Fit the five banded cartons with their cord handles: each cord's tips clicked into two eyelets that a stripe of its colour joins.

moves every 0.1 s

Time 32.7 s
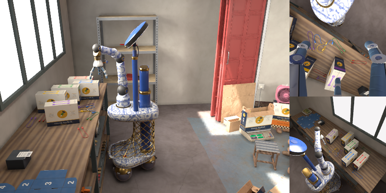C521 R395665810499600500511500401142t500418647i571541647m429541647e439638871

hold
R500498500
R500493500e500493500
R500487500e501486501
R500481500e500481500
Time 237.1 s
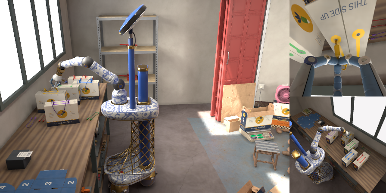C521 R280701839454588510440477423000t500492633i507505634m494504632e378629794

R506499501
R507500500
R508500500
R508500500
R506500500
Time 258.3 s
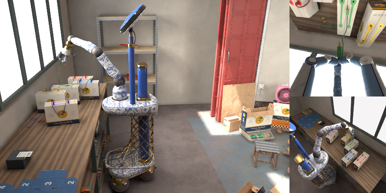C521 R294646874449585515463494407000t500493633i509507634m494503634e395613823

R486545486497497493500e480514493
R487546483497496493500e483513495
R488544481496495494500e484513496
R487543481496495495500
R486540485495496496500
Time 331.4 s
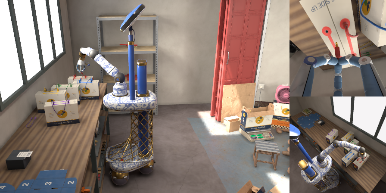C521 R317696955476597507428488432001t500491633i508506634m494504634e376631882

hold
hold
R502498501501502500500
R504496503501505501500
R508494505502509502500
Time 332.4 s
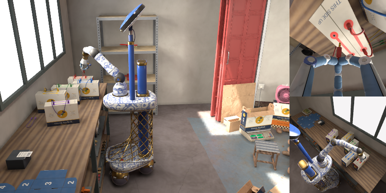C521 R325692960473594522411483459001t500491633i508506634m494504634e379625874

R509499506502511503500t500504498m504496496
R505500503501507502500
R502501502
hold
hold
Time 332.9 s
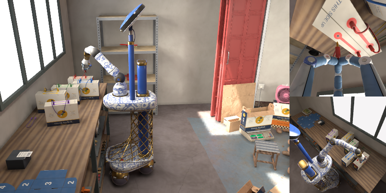C521 R328692963472592527407480468001t500491633i508506634m494504634e380624872

hold
hold
hold
hold
hold
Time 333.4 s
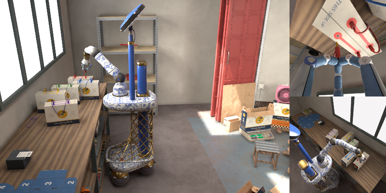C521 R328692962472592527407481468001t500491633i508506634m494504634e380624872

hold
hold
hold
R500503499
R500506499
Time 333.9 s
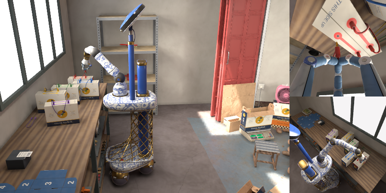C521 R328692962472592527407481468001t500491633i508506634m494504634e380624872

R499511499
R499515499
R499514499
R498511500
R497508501
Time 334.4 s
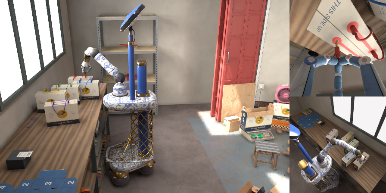C521 R327699962472592527407481468001t500491633i508506634m494504634e378626872

R497505503
R498503503
R499502502
R501501500
R503500498
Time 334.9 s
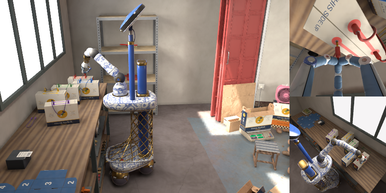C521 R326701963472592527407481468001t500491633i508506634m494504634e377627874

R505500497
R506500496
R506499496
R506500496
R505500497e500499495
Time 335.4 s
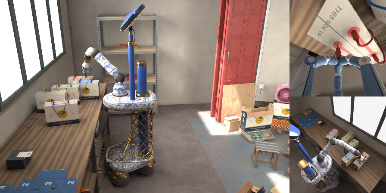C521 R329701961472592527407481468001t500491633i508506634m495504634e379624872

R504500498
Rt500504497m505496495
Rt500505497i494495495
Rm506495494
Rt500506497i493495495
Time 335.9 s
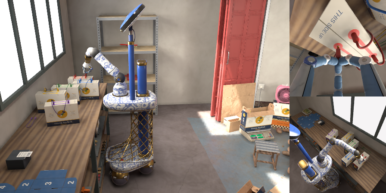C521 R330701960472592527407481468001t500492633i507506633m495505634e379624871

Rt500505497i494495495m506495495
R500501500i493495495m507495494
Rt500506496i492494494m508494493
R500503500t500510493i487491489m512491488
R500506500t500514489i483489483m517488482
R500510500
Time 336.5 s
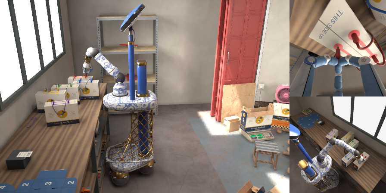C521 R330702960472592527407481468000t500492633i506505633m495505633e379624871

R500513500i483489484
R500513500
R500515500i483488485m517488483
R499514501t500513491
hold
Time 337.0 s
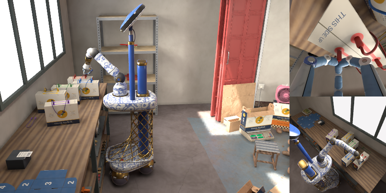C521 R330705960471592527407480468000t500493631i505508631m495505632e378625871

hold
R500509503
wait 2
R500510503
R500511502
hold
R499512501
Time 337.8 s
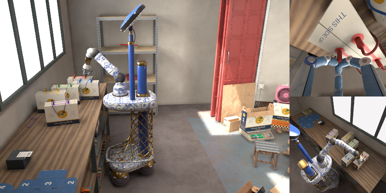C521 R330705960471592527407480468000t500493631i505508631m495506632e378625871

hold
hold
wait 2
R500512501
R499513501
R499514501
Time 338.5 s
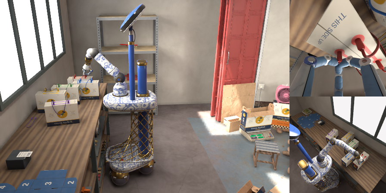C521 R330706959471592527407480468000t500493631i504508631m494506632e378625871

R499511501
hold
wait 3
R500506500t500510493i487489488m515489486
R500501500t500500498i497495495m504495494
R500501500500500500500t500488502i510502500m491503499
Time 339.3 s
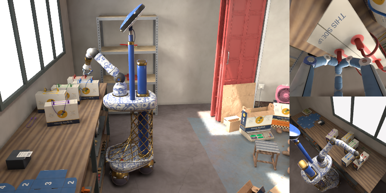C521 R330706959472592527407481468001t500491631i505508631m494505632e378625871

R500501500t500485501i514505501m486506500
R500499500t500484503i516506503m485508502
R500496500t500492501i515504503m491505502
R500490500t500498500i508501501
R500484500i501499500
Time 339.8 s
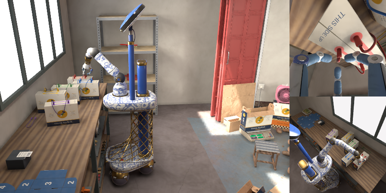C521 R330703959471592527407480468033t500476633i523513633m480512633e379624870

R501478500i498498500
R500475500e503496497
R500480500
R500487500
R500491500
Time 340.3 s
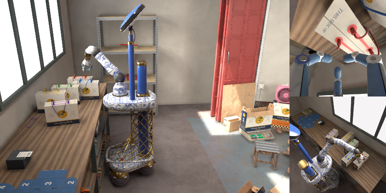C521 R330692959471592527407481468031t500477632i520512633m480512633e381622869

R500493500
R500496500500500499500
hold
hold
hold
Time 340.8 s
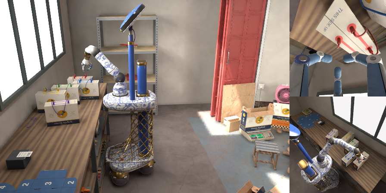C521 R330691959472592527407481468031t500477632i520511633m480512633e381622869

hold
Rt500495505i505503505m495503505
Rt500481513i519511514m480511514
Rt500458516i533519516m467519516
Rt500449509i541524509m459523509
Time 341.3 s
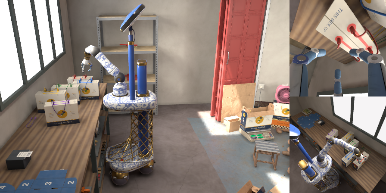C521 R330691959472592527407481468085t500448648i543525648m457525648e381622869

Ri534520501m466520501
Rt500479497
hold
Ri503502499
Rt500504500i499499500m501499500
R500496500t500511500i494496500m506496500
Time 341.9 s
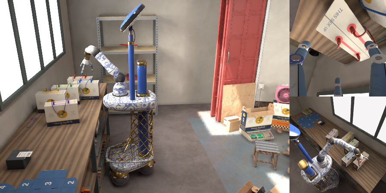C521 R330691959472592527407481468142t500419647i570540647m430541647e381622869

R500492500t500514500i490494500m510494500
R500488500500500501500i491495499m509495499
R500487500t500507499i491495499m509495499
R500488500t500504500i491495500m509495500
R500489500t500504500i490494500m510494500
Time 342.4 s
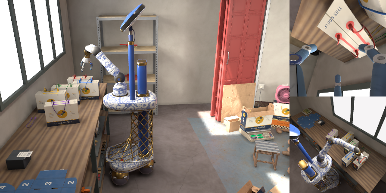C521 R330685959471592527407480468114t500435646i556532647m444532647e383620869

R500493501t500505500i489494500m511494500
Rt500507500i490494500m510494500
Rt500508500i490494500m510494500
Rt500508500i490494500m510494500
Rt500508500i490494500m510494500
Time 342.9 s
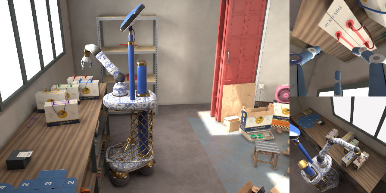C521 R330684959471592527407480468085t500444647i541524647m459524647e383620869

Rt500508500i489494500m510494500
Rt500508500i489494500m510494500 B500498500
Rt500511500i489494500m511494500 B500493500
Rt500512500i489494500m511494500 B500486500
Rt500512500i489494500m511494500 B500479500
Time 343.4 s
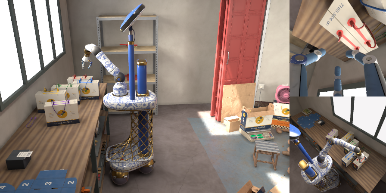C521 R330683962471592527407481468052t500459647i526515647m473515647e383620872

Rt500512500i490495500m510494500 B500474500
Rt500512500i495497500m505497500 B500469499
Rt500512500i496498500m504498500 B500464499
Rt500507500i498498499m502499499 B500459500
Rt500506497i490494495m511494495 B500455500
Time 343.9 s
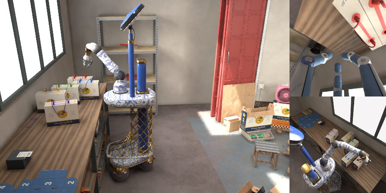C521 R329684981472592527407480468026t500476647i517510647m483510647e382620890

Rt500503500i500499500m501499500 B500452499
Rt500504499i496498498m504497498 B500450499
Rt500510496i490494494m510494494 B500447500
Rt500501500i503502501m497502501 B500446500
Rt500501500i499499500m501500500 B500445499
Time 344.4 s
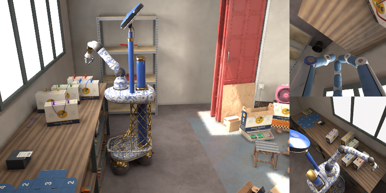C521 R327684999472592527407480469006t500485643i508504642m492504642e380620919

Rt500496503i509505504m491505504 B500446499
Rm495503503 B500446500
Ri505503502 B500448500
Rm498501501 B500451500
B500454499
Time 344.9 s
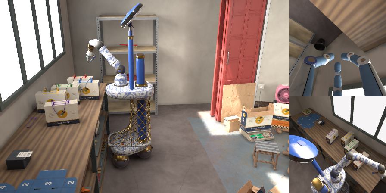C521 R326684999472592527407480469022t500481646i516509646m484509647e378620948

B500457499
B500461500
B500466500
B500472500
B500478500
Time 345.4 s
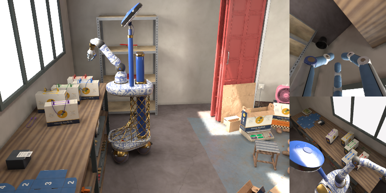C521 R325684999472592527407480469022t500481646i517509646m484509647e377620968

B500483500
B500489499
hold
hold
hold
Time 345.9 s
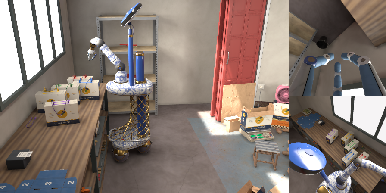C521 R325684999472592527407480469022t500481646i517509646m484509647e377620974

hold
hold
hold
R497501496499501500500t500502500i499499500m502499500
R494503490498503501500t500505500i496498500m504498500
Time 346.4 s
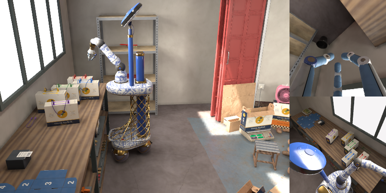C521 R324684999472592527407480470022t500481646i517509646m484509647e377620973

R488506482497505502500
R483508474496507503500t500505500i496498500m504498500
R477511466494510504500t500505500i496498500m504497500
R472513459492512504500i496498500m504497500
R470514455491513504500t500505500i496498500m505497500e490508476
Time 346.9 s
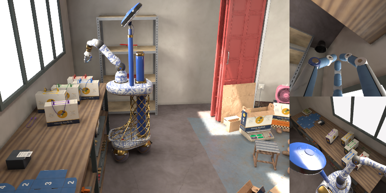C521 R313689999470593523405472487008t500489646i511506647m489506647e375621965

R469516454491514505500t500505500i496498500m505498500e490510475
R469515453491514505500i496498500m505498500e492510476
R469515453491513504500t500504500i496497500m504498500
R469515454491513504500i495497500
R468515454491513504500t500504498i495497497m506496496
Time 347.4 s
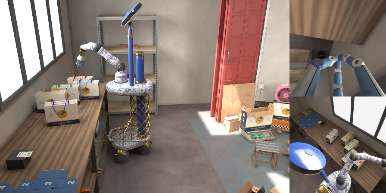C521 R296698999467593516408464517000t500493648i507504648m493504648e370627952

R469515454491513504500t500506497i494496496m507495496
R469515454490514504500m508495496e491516481
R469515454490514504500e490518482
R469515453490513504500e492517483
R470515453490513504500
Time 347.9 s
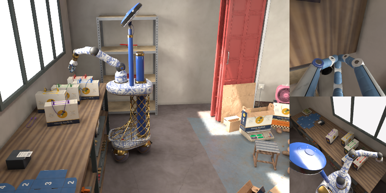C521 R278706996463593508419464547000t500493647i507504647m494504648e365636941

R470515454490513503500i494497497m507496496
R470515454490513503500t500505498m506496496
R470516454490514504500
R470515454489514504500
R469515454489513503500m506497496e490526492
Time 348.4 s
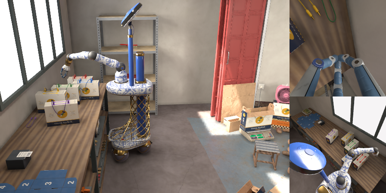C521 R261715970459591501437471572000t500493647i507504647m494504648e360647935

R471519458490512503500
R474523462491511502500t500504497
R479528471493508501500
R484533480495506500500
R489534488497504499500t500504498
